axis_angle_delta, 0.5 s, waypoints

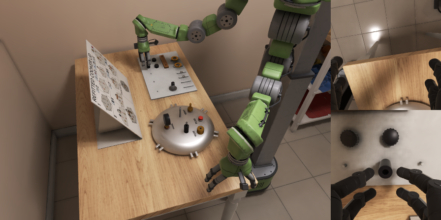R 566 -366 827, 0 0 -100, -11 99 0, 33, tips 18 -25 146, 18 24 147, -18 24 147, -18 -24 147. L 356 552 938, 0 -1 -100, 100 -8 0, 126, tips 18 74 147, 18 -74 147, -18 -74 147, -18 74 147. Base. Camera 613 937 1730, -8 -69 -72, -99 15 -3

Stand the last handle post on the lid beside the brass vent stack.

right position: 0.0 0.0 -1.0; rotation: -0.16 -0.92 -0.35 0.1; gripper: 2.7; thumb: 0.0 0.5 0.0; index: 0.0 -0.5 0.0; middle: 0.0 -0.5 0.0; ring: 0.0 0.4 0.0
left position: 0.0 0.0 0.0
base: 0.0 0.0 0.0
